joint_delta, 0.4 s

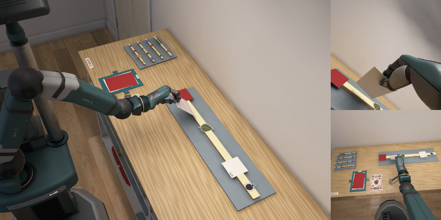R joints -90 21 115 -40 0, 42 656 145, 0 72 -69, 0 69 72, 0, tips 15 39 124, 21 53 125, 4 52 125. Torso joints 470. Base. Camera 858 230 1063, -62 29 -73, 42 91 0

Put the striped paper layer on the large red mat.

R504408649446496501t500503499i500497499m500499499 B500500500
